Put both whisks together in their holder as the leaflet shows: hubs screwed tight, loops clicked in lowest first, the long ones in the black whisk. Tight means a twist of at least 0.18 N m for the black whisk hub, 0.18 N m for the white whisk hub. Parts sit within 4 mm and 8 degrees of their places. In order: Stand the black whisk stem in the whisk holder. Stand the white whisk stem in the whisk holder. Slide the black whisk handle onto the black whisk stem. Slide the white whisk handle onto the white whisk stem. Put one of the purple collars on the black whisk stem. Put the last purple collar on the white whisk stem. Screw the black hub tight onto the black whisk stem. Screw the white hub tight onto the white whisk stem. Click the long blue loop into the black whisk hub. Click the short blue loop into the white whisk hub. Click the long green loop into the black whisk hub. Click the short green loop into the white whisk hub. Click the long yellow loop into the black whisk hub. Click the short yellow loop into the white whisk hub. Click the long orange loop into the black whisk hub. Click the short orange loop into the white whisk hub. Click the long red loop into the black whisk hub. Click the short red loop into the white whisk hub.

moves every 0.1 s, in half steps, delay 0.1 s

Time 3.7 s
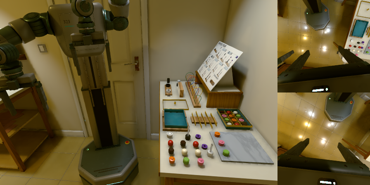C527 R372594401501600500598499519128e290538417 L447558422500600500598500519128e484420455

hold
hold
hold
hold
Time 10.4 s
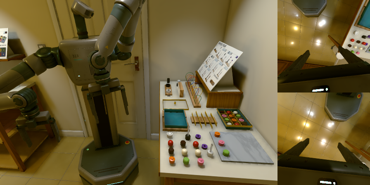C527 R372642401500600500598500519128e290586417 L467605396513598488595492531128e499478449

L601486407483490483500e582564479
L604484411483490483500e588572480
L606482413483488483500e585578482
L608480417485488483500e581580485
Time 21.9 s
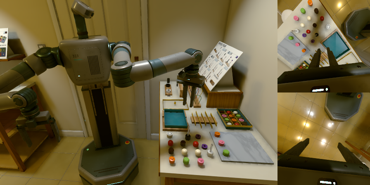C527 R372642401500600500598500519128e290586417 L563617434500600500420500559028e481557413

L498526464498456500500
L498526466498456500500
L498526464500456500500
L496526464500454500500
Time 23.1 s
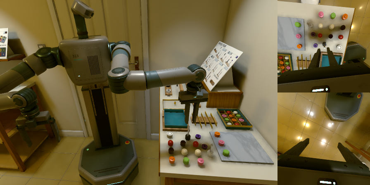C527 R372642401500600500598500519128e290586417 L561630415500600501401500488028e477564413

hold
hold
L500516502
L498536502
L496562502
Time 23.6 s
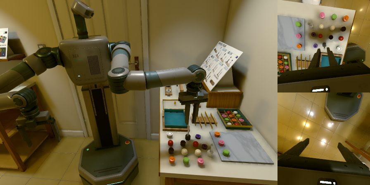C527 R372642401500600500598500519128e290586417 L561631414500600500401500486028e477564413

L496572502
L496570502e498538506
L498558504e504526504
L498538502e500520504
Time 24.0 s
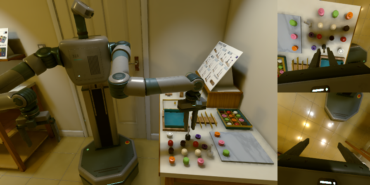C527 R372642401500600500598500519128e290586417 L561642414500600500401500486028e476571414

L500524504e504514502
L500510502e502510502
hold
hold
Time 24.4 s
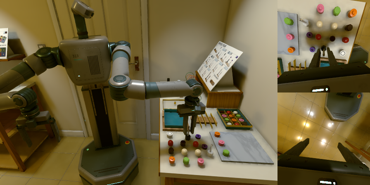C527 R372642401500600500598500519128e290586417 L560648415500600500401500486028e476574415

hold
hold
L500500502500500500472
hold
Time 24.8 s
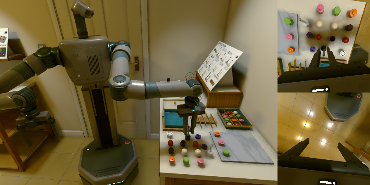C527 R372642401500600500598500519128e290586417 L560648414500600500401500486025e476574415

hold
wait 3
L500476502
L500448502
L502408502
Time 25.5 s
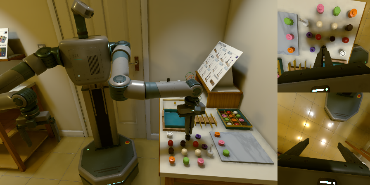C527 R372642401500600500598500519128e290586417 L560647415500600500401500486007e476574415

L501386508
L500380528
L500394556500498502500
L500426590500496502500
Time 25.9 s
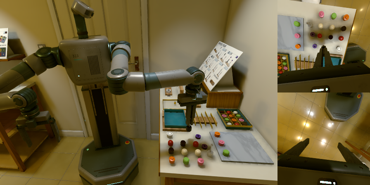C527 R372642401500600500598500519128e290586417 L560630416501600500401501486007e476564413

L502458618502494502500e522478499
L503480635502494500500e532492502
L503488640502494500500e538496503
L501490640502494500500
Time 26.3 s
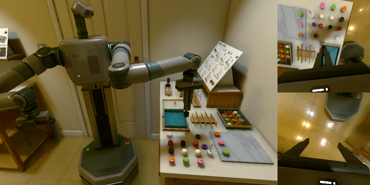C527 R372642401500600500598500519128e290586417 L561620433500600499401500483007e479558413

L501490640502494502500
L501490640502494502500
L502490642
L502490642502494500500
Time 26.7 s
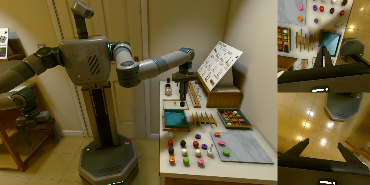C527 R372642401500600500598500519128e290586417 L561618457500600499402500480007e489557414

L502490642
L501490640502494500500
L499490640502494500500
L499490640500494500500
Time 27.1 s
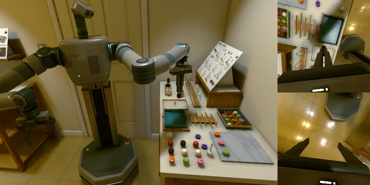C527 R372642401500600500598500519128e290586417 L561617481500600499403500477007e506556419

L501490640500494500500
L501490638502494500500
L501490638502494500500
L499490638502494500500e618496590
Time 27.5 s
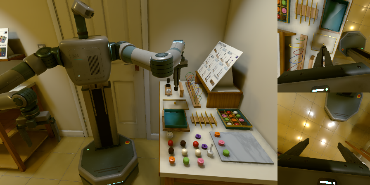C527 R372642401500600500598500519128e290586417 L561615505501600499404500473007e528553429

L499490640
L499490640502494500500
L501490640
L501492640502494500500
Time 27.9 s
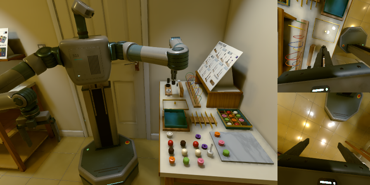C527 R372642401500600500598500519128e290586418 L561614529500600499404500470007e550552447

L499494640500494500500e588498628
L499496638500494500500
L499500638500494500500
L499516634502494500500
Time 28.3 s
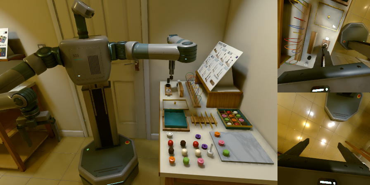C527 R372642401500600500598500519128e290586417 L561613553500600499406500467007e566550470

L497538630
L498562616502496498500
L499578598502496498500
L500582564
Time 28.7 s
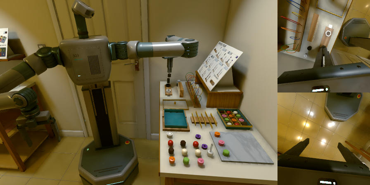C527 R372642401500600500598500519128e290586417 L562619576499600499407499464007e575550494

L498572530
L498546506
L498520498
hold
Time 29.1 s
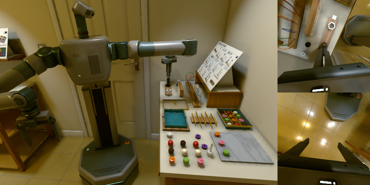C527 R372642401500600500598500519128e290586417 L562631584500600500407500463007e577551502

hold
hold
hold
hold
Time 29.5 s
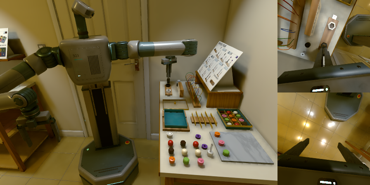C527 R372642401500600500598500519128e290586417 L562632584500600500407500463007e577551502

L496498502
hold
L496498502
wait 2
L496516502
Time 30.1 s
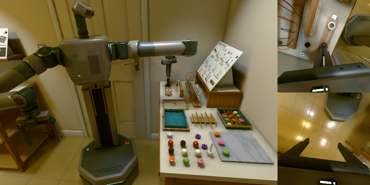C527 R372642401500600500598500519128e290586417 L561632584500600500407500463007e577551502

L496532502498502498500
L496542502
L496538502
L496528502
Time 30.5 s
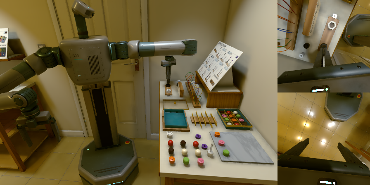C527 R372642401500600500598500519128e290586417 L561638584501600500407500464007e577551504

L498516502e500508502
L498506502
hold
hold
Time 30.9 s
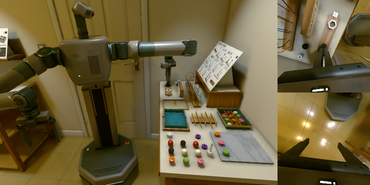C527 R372642401500600500598500519128e290587417 L561641584501600500407501464007e577552505

hold
L498510500
L498522500
L498524500
L498518500
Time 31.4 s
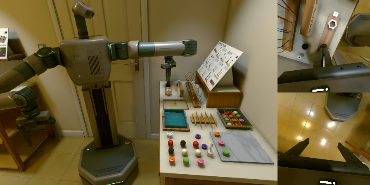C527 R372642401500600500598500519128e290587417 L561642584501600500407501464007e577552505

hold
L498504502500500500513
hold
L498500502
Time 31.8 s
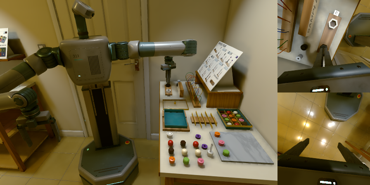C527 R372642401500600500598500519128e290587417 L561645584501600500407501464015e577553506

hold
hold
hold
L498474502
L498446500
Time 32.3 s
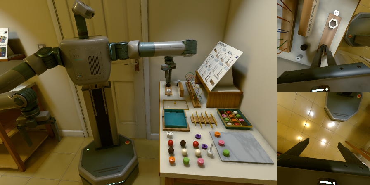C527 R372642401500600500598500519128e290587417 L561645584501600500407501464020e577553506

L498408498
L499390488498500500508
L501402454498502500500
L506430412498504500500e477496398
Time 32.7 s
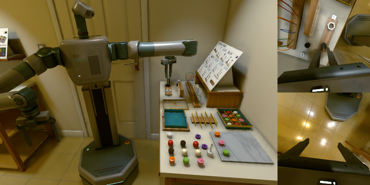C527 R372642401500600500598500519128e290587417 L561630583501600500407501464028e577551502

L510464378498506500500
L511482364500506500500
L509492362500506500500
L509496364498506500500
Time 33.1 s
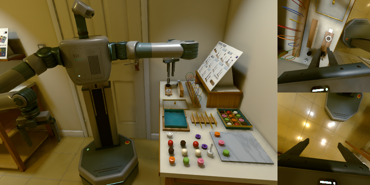C527 R372642400500600500598500519128e290587417 L563623562501600500406501467028e571550482

L509498364498506502500e421498360
L511500364498506502500e413502366
L511502362498508500500
L511502364498508500500
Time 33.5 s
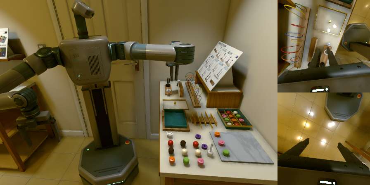C527 R372642401500600500598500519128e290586417 L565623538500600500405500470028e558550458

L511506364
L511506364498506500500
L511506362498506500500e386504408
L511506364498506500500
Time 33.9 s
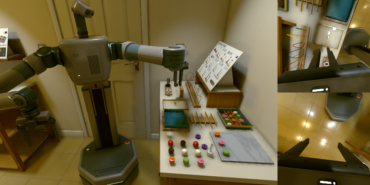C527 R372642401500600500598500519128e290586418 L567625514500600500403500474028e540549438

L513508365500506500500
L513508365500506500500
L513508365498508500500
L511506364498506500500
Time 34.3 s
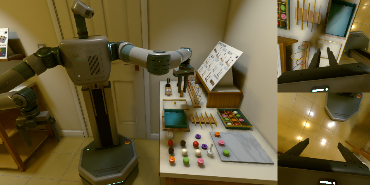C527 R372642401500600500598500519128e290586417 L570626490500600500403500478028e521550425

L511506364498506498500
L513506363498506498500
L513508363498508500500
L513508363
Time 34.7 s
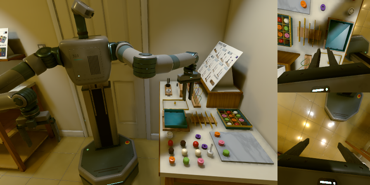C527 R372642401500600500598500519128e290586417 L572627466501600500402501481028e505550418

L513508365498506500500
L513508365498506500500
L513508365498508498500
L511508364
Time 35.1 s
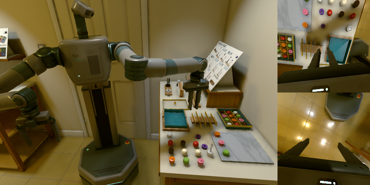C527 R372642401500600500598500519128e290586417 L574629442500600500401500485028e496552415

L513506365498506498500
L513506363498506500500e498504498
L515508363498508500500
L515508363
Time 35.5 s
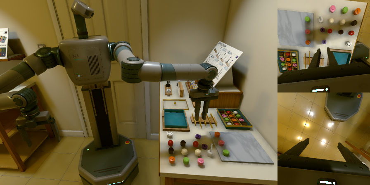C527 R372642401500600500598500519128e290586417 L576631418500600501401500489028e492554415

L515508365498506500500
L513506369496506500500
L512504389496506500500
L510504416e537504511
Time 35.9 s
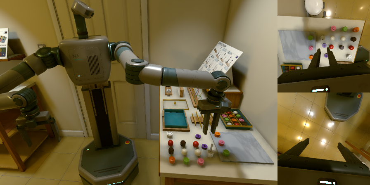C527 R372642401500600500598500519128e290586418 L578632394500600501400500493028e496556416

L507500452
L505498480
hold
L502498502
